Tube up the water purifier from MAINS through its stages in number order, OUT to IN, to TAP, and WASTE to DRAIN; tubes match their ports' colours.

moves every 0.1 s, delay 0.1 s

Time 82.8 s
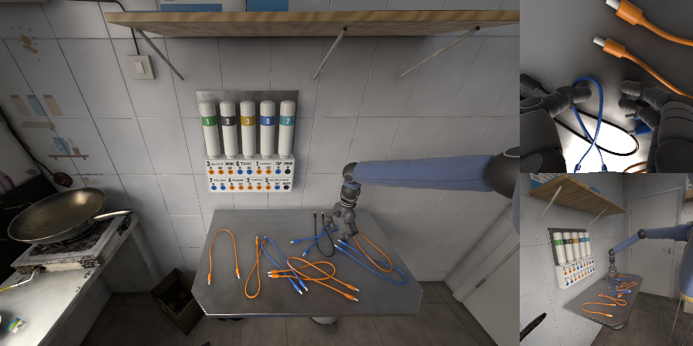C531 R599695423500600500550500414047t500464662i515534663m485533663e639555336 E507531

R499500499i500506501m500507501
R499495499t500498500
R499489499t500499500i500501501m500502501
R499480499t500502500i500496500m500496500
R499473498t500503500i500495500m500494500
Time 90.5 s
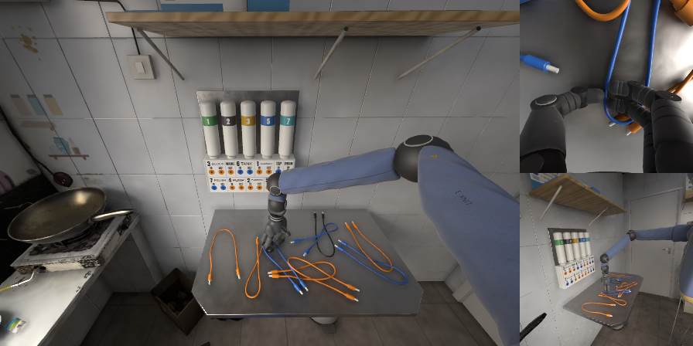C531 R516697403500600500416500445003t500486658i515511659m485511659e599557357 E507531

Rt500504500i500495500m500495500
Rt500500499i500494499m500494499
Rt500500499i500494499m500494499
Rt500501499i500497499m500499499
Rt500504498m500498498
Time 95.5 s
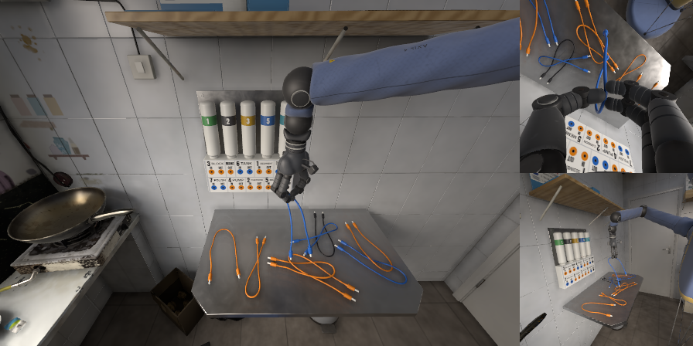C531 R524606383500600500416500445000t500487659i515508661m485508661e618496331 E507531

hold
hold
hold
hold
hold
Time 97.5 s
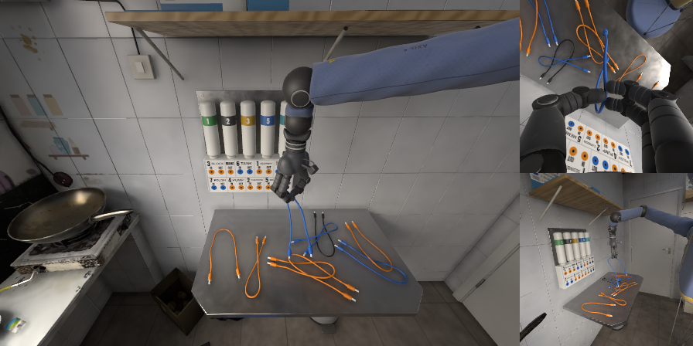C531 R524606383500600500416500445000t500487659i515508661m485508661e618496331 E507531

hold
hold
hold
hold
hold
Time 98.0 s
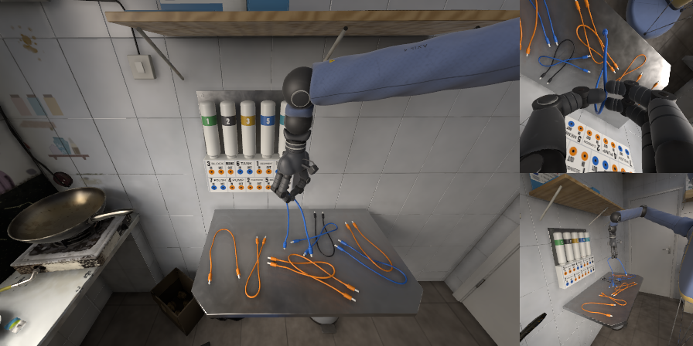C531 R524606383500600500416500445000t500487659i515508661m485508661e618496331 E507531

hold
hold
hold
hold
hold
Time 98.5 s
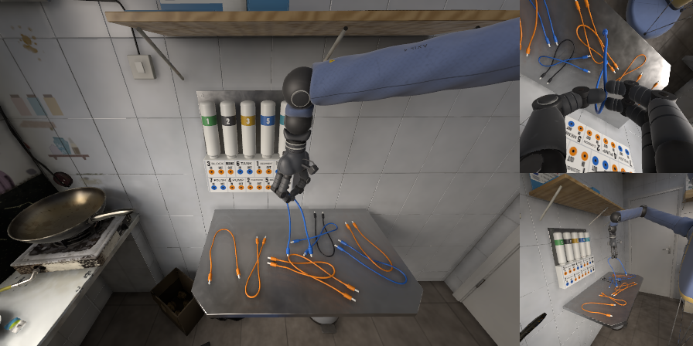C531 R524606383500600500416500445000t500487659i515508661m485508661e618496331 E507531

hold
hold
hold
hold
hold
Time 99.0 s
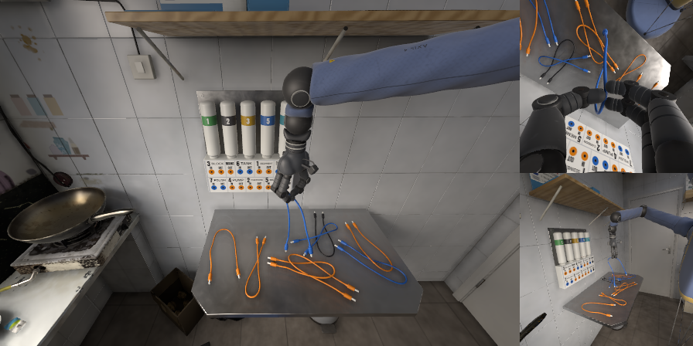C531 R524606383500600500416500445000t500487659i515508661m485508661e618496331 E507531

hold
hold
hold
hold
hold
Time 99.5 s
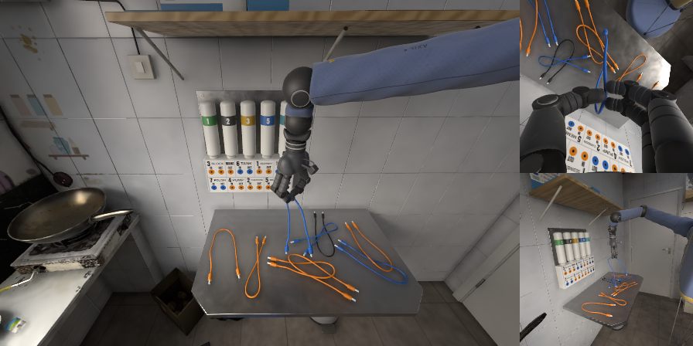C531 R524606383500600500416500445000t500487659i515508661m485508661e618496331 E507531

hold
hold
hold
hold
hold
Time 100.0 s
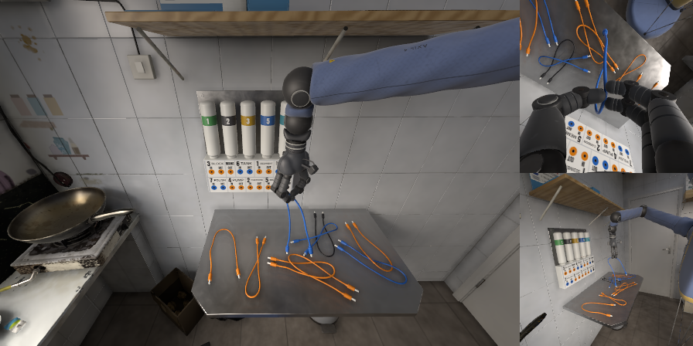C531 R524606383500600500416500445000t500487659i515508661m485508661e618496331 E507531

hold
hold
hold
hold
hold
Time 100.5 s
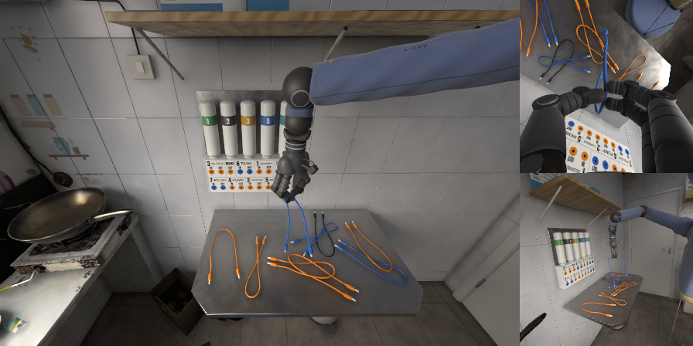C531 R524606383500600500416500445000t500487659i515508661m485508661e618496331 E507531

hold
hold
hold
hold
hold
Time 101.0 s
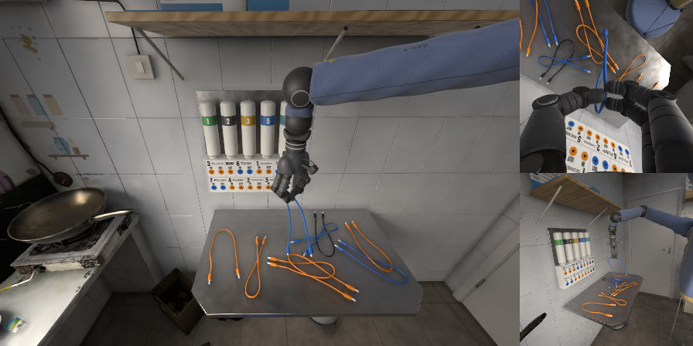C531 R524606383500600500416500445000t500487659i515508661m485508661e618496331 E507531

hold
hold
hold
hold
hold
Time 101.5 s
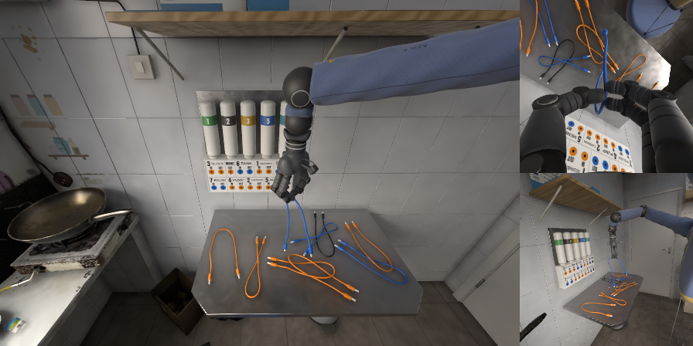C531 R524606383500600500416500445000t500487659i515508661m485508661e618496331 E507531

hold
hold
hold
hold
R516498495500501500500e510488487
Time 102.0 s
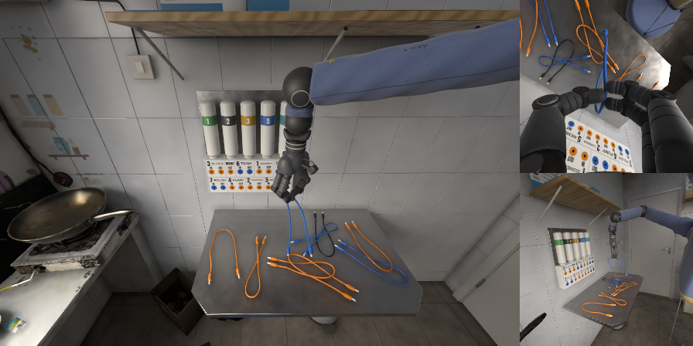C531 R524606383500600500416500445000t500487659i515508661m485508661e618496331 E507531

R534498491500503500500e519474472
R550497486500507500500e531477464
R557498484500511500500e541494465
R561499485500514500500e547506466
R560499486500514500500e546510466
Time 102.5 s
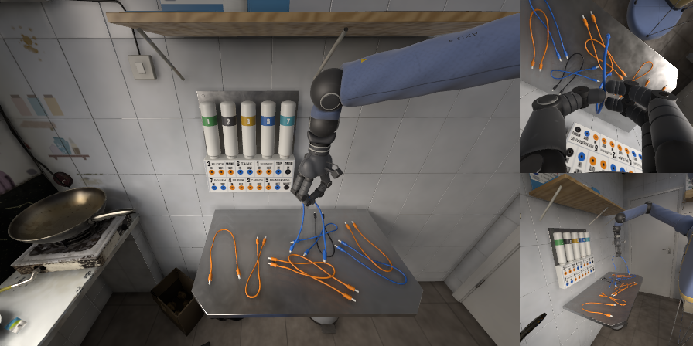C531 R544606378500600500411500454000t500487659i515508661m485508661e631488317 E507531

R559499486500514499500e544511465
R558498486499514499500e541512465
R559498486499514499500e540513463
R559500487500514499500e537515463
R557506493500514499500e532518469
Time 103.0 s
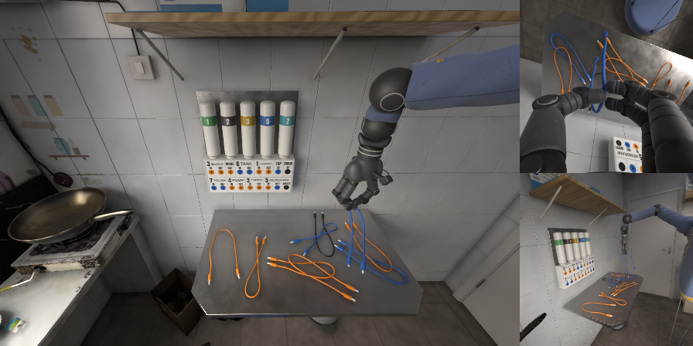C531 R577606371499600500402499478000t500487659i515508661m485508661e654494297 E507531

R553514503500513499500e527526481
R539528519499510498500e515529503
R524540532500508498500e502528521
R511547537500504499500e493524530
R506549537e491524531
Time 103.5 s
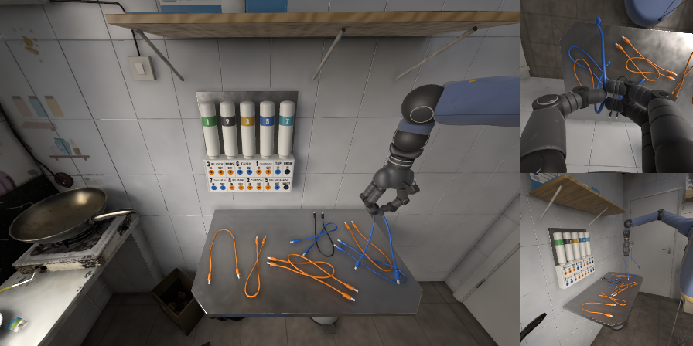C531 R601618377499600499400499500000t500487659i515508660m485508661e664506293 E507531

R505549534e490526531
R504551532e489527531
R503553531e488529531
R502554530e487531531
R503556527e488533528
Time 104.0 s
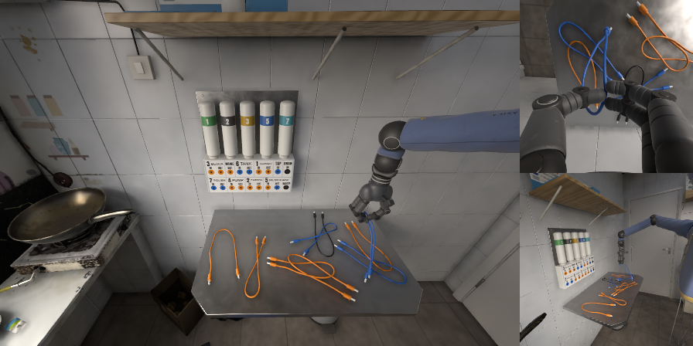C531 R605646394500600498400500501000t500487659i515508660m485508661e658519309 E507531

R502557524e488534526
R502558522e488537525
R501558521e487540525
R501555519e486538523
R500551518
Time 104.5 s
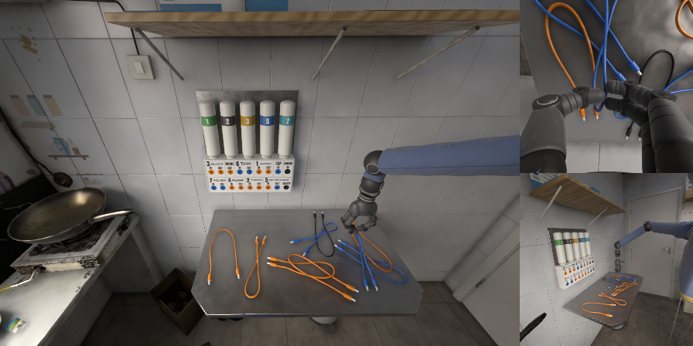C531 R608677407500600499400500501000t500487659i515508660m485508661e651536322 E507531

R499538514e491536514
R498525510e497533507
R498512505e498522504
hold
hold
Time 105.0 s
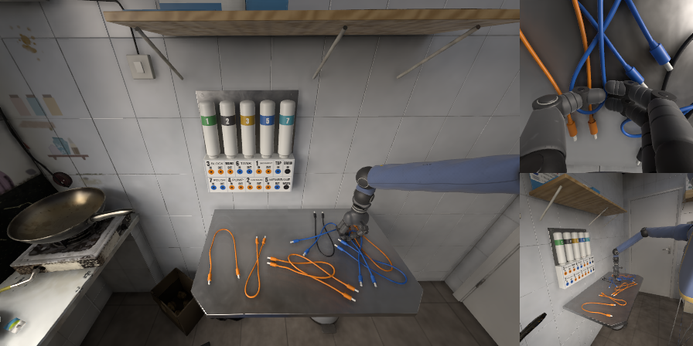C531 R609695413500600499400500501000t500487659i515507660m485508661e647550328 E507531

hold
hold
hold
hold
hold
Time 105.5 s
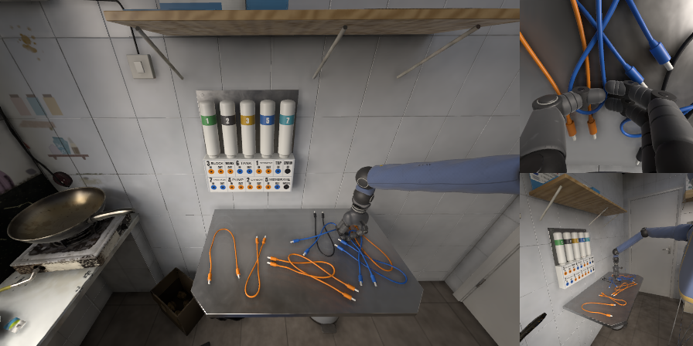C531 R609695413500600500400500500000t500487659i515507660m485508661e648550328 E507531

R498498500
R498499500501500500500m500497498
R498499500t500497500i500506501m500505500
Rt500484503i500519504m500518503
Rt500476503i500525504m500524503
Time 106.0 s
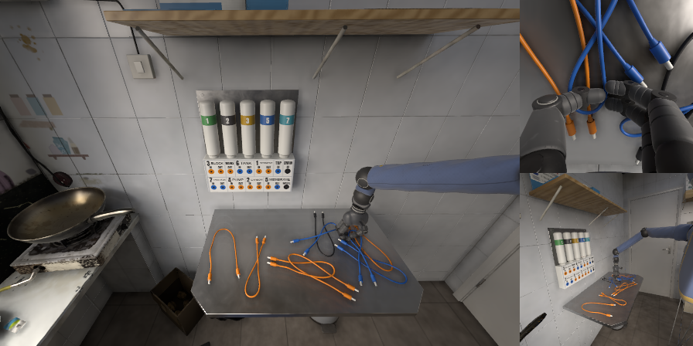C531 R608695413500600500400500500000t500487659i515508660m485509661e648551328 E507531

Rt500477503i500523503m500523502
Rt500482502i500518501m500518501
Rt500488501i500513500m500513500
Rt500492501i500510500m500509500
R499500498t500496501i500506501
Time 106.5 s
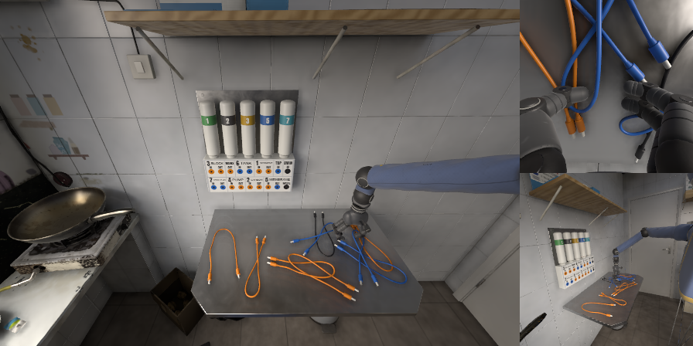C531 R608695414500600500400500500055t500459661i515537663m485538663e648550328 E507531

R499495498t500499500m500503501
R499488498m500500501
R499480499t500502500i500497500m500496500
R499473499t500504501i500495500m500495500
R499468499t500505501i500495500m500496500
